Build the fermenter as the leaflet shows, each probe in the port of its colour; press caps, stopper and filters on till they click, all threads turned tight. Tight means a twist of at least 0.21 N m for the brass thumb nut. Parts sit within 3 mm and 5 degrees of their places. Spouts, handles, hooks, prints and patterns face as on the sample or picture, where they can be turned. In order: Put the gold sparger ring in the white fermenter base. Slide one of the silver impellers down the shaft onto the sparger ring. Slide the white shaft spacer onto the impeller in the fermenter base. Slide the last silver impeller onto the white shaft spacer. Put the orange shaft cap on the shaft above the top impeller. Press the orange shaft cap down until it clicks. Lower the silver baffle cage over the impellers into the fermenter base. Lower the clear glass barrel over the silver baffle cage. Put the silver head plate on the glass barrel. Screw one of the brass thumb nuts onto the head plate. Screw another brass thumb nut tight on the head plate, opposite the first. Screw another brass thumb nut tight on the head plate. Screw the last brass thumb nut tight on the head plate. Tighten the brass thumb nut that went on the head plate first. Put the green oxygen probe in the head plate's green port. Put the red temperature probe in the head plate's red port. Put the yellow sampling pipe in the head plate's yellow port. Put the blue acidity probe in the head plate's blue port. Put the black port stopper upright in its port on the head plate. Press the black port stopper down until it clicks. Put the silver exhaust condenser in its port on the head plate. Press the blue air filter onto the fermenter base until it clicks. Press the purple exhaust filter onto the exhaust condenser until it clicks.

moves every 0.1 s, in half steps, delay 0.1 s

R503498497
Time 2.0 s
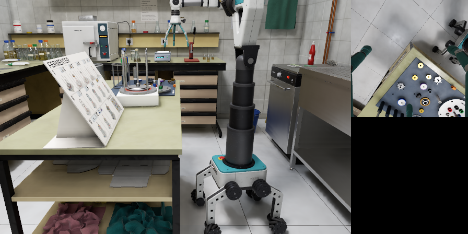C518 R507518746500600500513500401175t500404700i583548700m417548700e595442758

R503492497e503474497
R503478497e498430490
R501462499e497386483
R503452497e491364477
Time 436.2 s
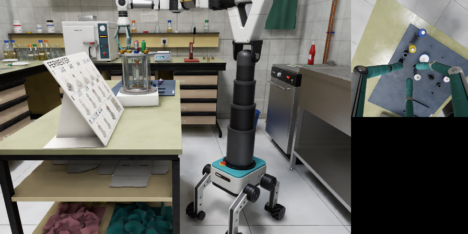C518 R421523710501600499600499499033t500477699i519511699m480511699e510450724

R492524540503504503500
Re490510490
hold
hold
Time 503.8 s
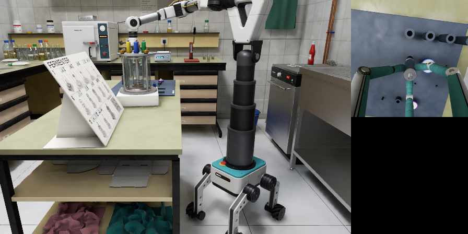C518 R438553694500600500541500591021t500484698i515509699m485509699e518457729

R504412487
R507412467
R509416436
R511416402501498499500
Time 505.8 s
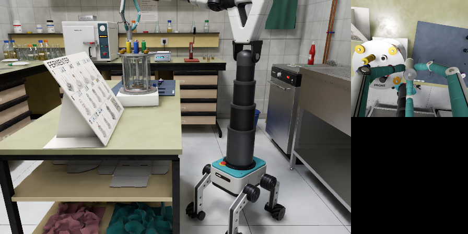C518 R446490600500600501539499592021t500484699i516509699m485509699e479435683

R515486384
R512506422
R508516460
hold
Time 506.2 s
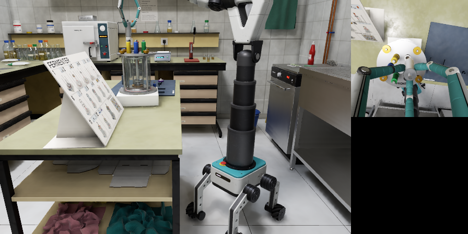C518 R448488582501600501538498592021t500484699i516509699m485509699e474431665

hold
R503500500i476487490
R503498500
hold
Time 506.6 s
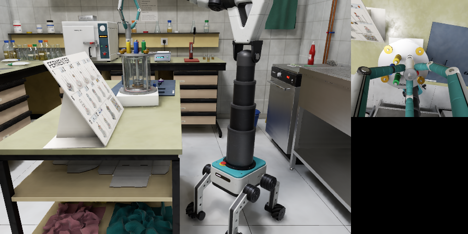C518 R448489581501600501538499592021t500484699i515509699m485509699e474432664

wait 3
R504496501
hold
hold
R507502501
R507506501500500497500e499500504
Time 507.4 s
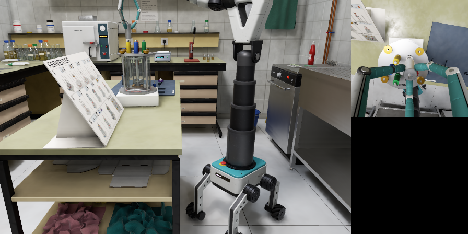C518 R448489581500600501538499592021t500484699i515509699m485509699e474432664

hold
hold
R506504500
R506506500
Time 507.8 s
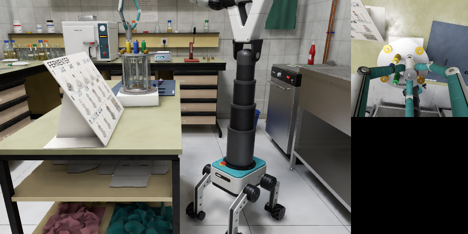C518 R448490581502600501538499592021t500484699i515509699m485509699e474431665

R504510501
R503512500
R503512500
R504510499
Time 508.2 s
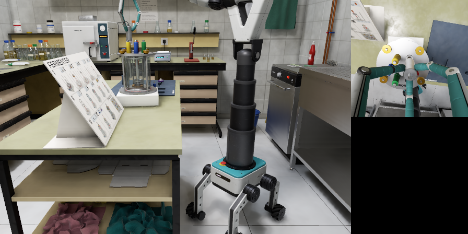C518 R448492582502600501538499592021t500484699i515509699m485509699e474432665

R504506499
hold
R503504500
hold
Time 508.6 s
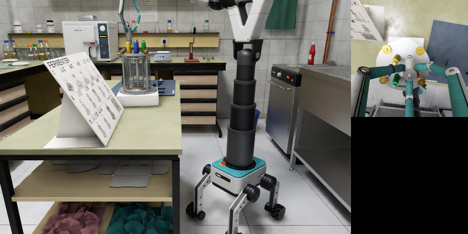C518 R448493581502600501538499592021t500484699i515509699m485509699e474433665

hold
R503508500t500522492i469482484m532482484
R503516500t500523491i467481483m534481483
R503522500t500524491
R504526501i467481484
R504530501
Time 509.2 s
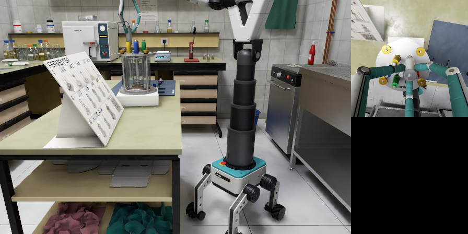C518 R448495581502600500538499592021t500484698i515509698m485509699e474433665

R504530501
R503530500
R503526500
R503520500
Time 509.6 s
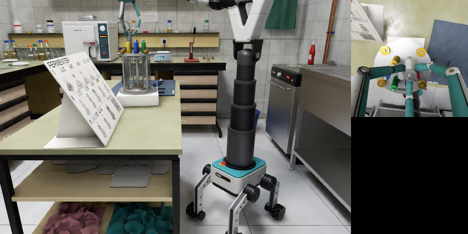C518 R448498581502600501538499592021t500485698i515509698m485509699e473435665

hold
hold
hold
R504502501
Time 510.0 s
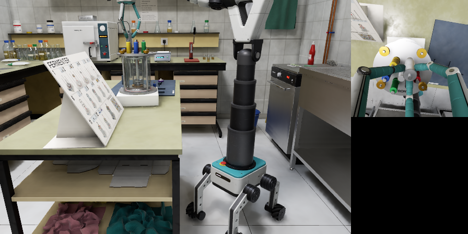C518 R448500581501600500538499592020t500484698i515509698m485509698e473435665

R504498501t500518494i475485489m526485488
Rt500506498i491495497m509495497
Rt500499500i501500500m499500500
Rt500499500i501501500m499501500
Rt500499500i501501500m499501500
Rt500498500i501501500m499501500
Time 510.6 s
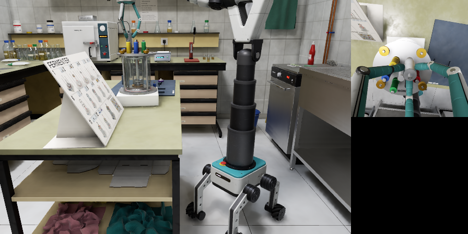C518 R448500581502600501538499592025t500482699i517510699m483510699e473435665

Rt500496500i503502500m497502500
hold
Rt500497500
Rt500498500i501501500m498501500
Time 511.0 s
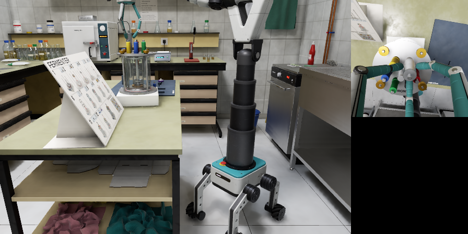C518 R448500581502600501538499592033t500477699i520512699m480512699e473435666

Rt500498501i501500501
Ri501500501
Rt500499501
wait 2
R503484500
R503466500t500504500i497498500m501499501
R503434506500502503500t500506500i495497500m503498501
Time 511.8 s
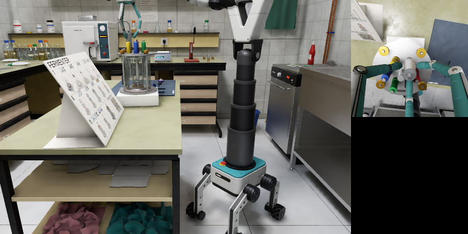C518 R448499582502600501538498592036t500476700i521512700m479512699e473435666

R505416518500506503500t500506500i495497500
R501432559497518503500t500505500i495498500m505497500
R499470602497530503500t500503499i496498499m504498499
R495516637494540503500t500511496i487492495m514492495e539528635
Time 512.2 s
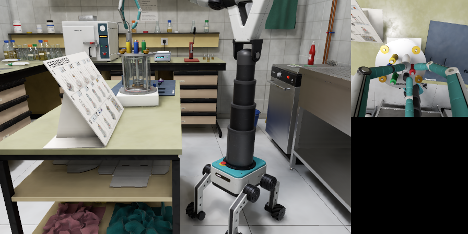C518 R448488586500600500543500590023t500483700i515509700m483510700e474432667

R495548651494542503500t500502499i497498499m503498499
R494568650494544503500t500498501i503501501m499501501
R495576646494544503500
R498580643494544503500
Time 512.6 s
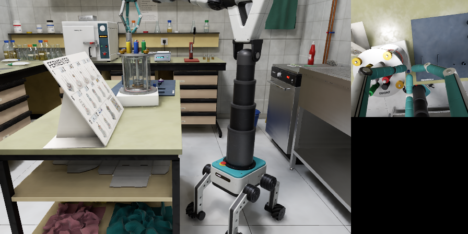C518 R446496610498600497563504578016t500485699i512507699m487507699e481437690

R498578643494542503500
R498580643493542502500i500501500
R496580644493542502500
R495582643493544502500
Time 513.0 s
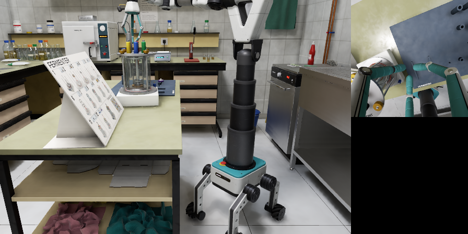C518 R445509633496600493580507560019t500484699i514508699m486508699e494446710

R495580643493542502500
R496580644493542502500e599534574
R495582643493542502500e596532565
R495584643492542500500e593530557
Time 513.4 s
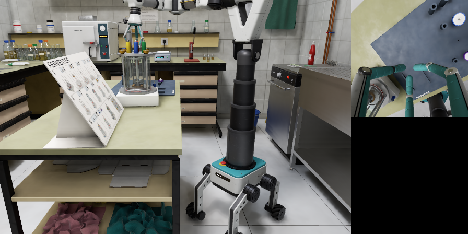C518 R444523656493599490592510539019t500484699i514508699m486508699e510452724

R496584641492542500500e586526547
R495586643492542500500e581526540
R496586641492542500500
R495588640492542500500
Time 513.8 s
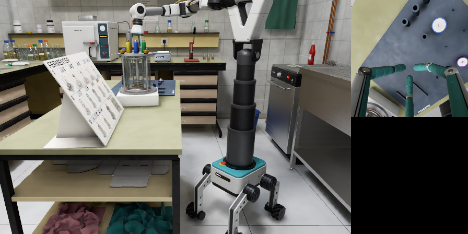C518 R443537679491599487598511516019t500484699i514508699m486508699e525457733

R496588636492540500500
R496586625492538500500e534522511
R499580610493532499500e523526505
R498566579494524500500
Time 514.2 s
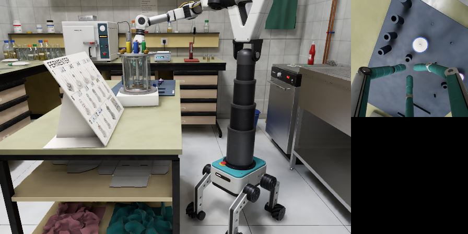C518 R442552701489598484599510493019t500484699i514508699m486508699e534460736

R499548550497516500500
R500528523
hold
hold
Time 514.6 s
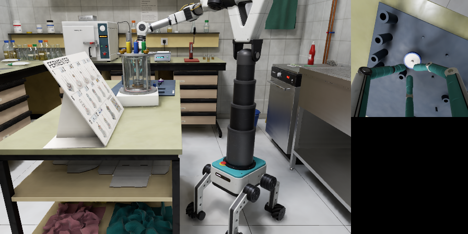C518 R441560710488598483598510484019t500484699i514508699m486508699e536463737

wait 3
R501496496
R500496494
hold
hold
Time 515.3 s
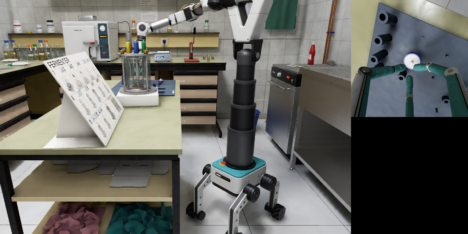C518 R441560710487598483598510484019t500484699i514508699m486508699e536463737

hold
hold
R501510499
R501526499499498501500
R501544499
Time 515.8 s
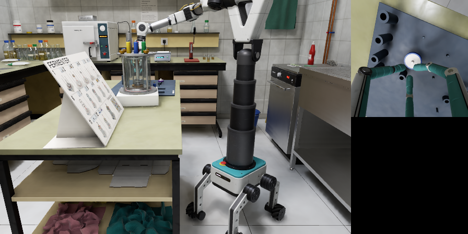C518 R441560709487598483598510484019t500484699i514508699m486508699e535463737

R504554499e481518490
R504550499e484520490
R504538499
R501520499
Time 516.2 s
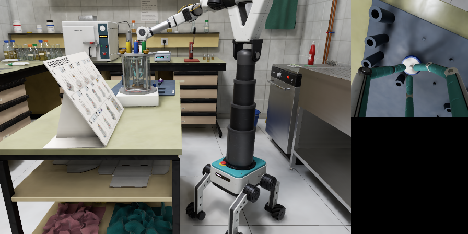C518 R441569709487598483598510485019t500484699i514508699m486508699e534464736

hold
R503502497501498501500
Ri502500502
Rt500502500i501500502m502499500
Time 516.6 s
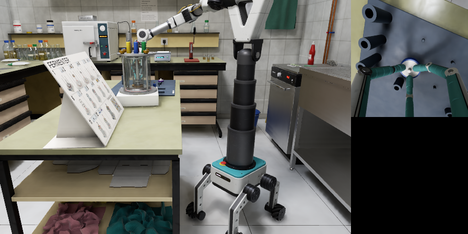C518 R441571710487598483598511485018t500484699i512508698m486508699e533465735

Rt500505500i499499502m504497500
Ri498498501
Rt500505500i498498501m504497500
R500502497t500505500i498498501m504498500
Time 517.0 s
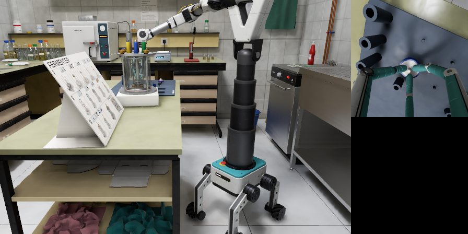C518 R441571709487598483598511485011t500488699i510507699m489506699e533465735

Ri498499501m504498500
Rt500499500i502501501m504498500
Rt500504498i498498499m505497498
Rt500510496i491494496m512493494
Rt500517494i483490493m518489491
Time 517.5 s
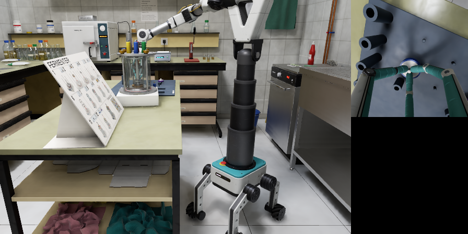C518 R441571709487598483598511485005t500490699i507505698m492504700e533465735

Rt500517493i482489492m520489490
Rt500516494
hold
hold
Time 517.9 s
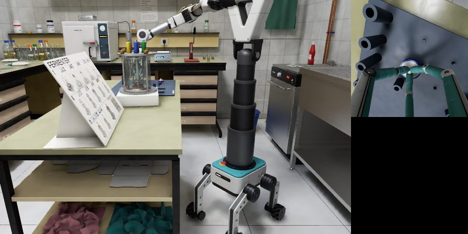C518 R441571709487598483598511485002t500493699i506504698m493504699e533465735

R504484496t500515494
R507468490
R512444467
R522426440500502500500
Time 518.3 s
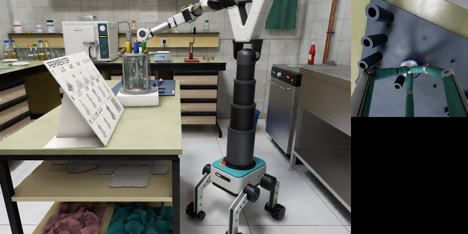C518 R441569709487598483598511485002t500493699i506504698m493504699e533465735

R534426402e517486508
R543438375500502500500e507490504
R550456354500502500500e493492499
R553468345e476488493
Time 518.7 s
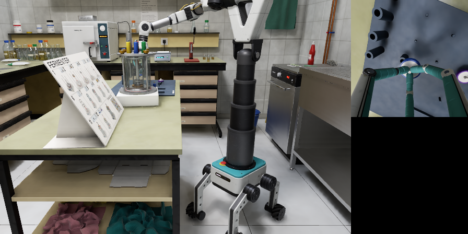C518 R446558694486598483598512484002t500493698i506504698m494504699e537462737

R556478342499502499500e460486486
R557480341499502499500e450486482
R557482341e442490477
R556482339500502500500e426490467
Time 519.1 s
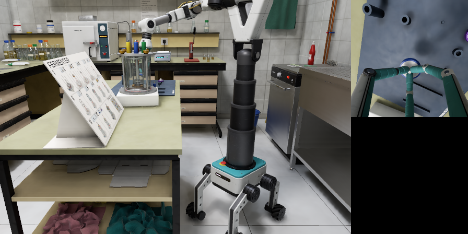C518 R454555668486598484598512483002t500493698i506504698m494504699e532460736

R554482341
R556482342500502500500
R556482342
R556482342497502500500
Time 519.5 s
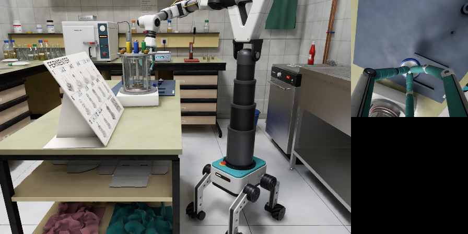C518 R462552643485598484598512482002t500493698i506504698m494504699e518457729

R556482342497502500500t500514495i482489492m519487491
R556482342499504499500
R553482354
R550484368500502500500
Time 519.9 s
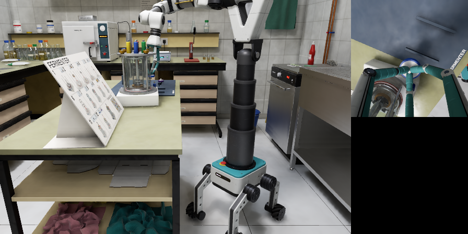C518 R471550617485598484597512481002t500493699i506504698m493504699e498452714

R538488398
R529490430
R516494463
Re493488485
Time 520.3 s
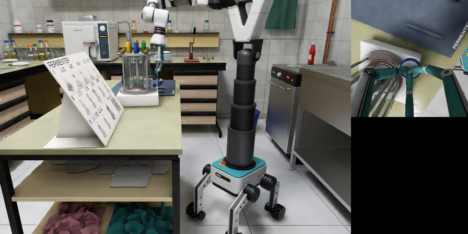C518 R476548601485598484597512480002t500493699i506504698m493504699e484448697

hold
hold
hold
hold
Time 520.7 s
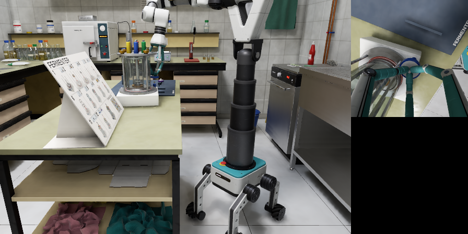C518 R477548600485598484597512480002t500493699i506504698m493504699e483447694

R501500499500500497500
R501504499503500494500e499496496
R500506500504500493500
R501508499504500493500
R501506499504500496500
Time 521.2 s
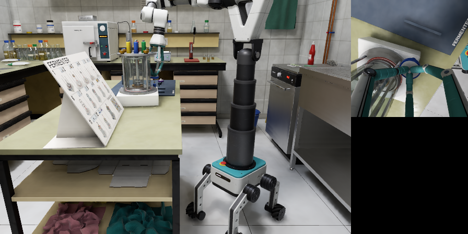C518 R476549600487598485598510480002t500493699i506504698m493504699e483447693

hold
R503502500
R503504500
R503506500
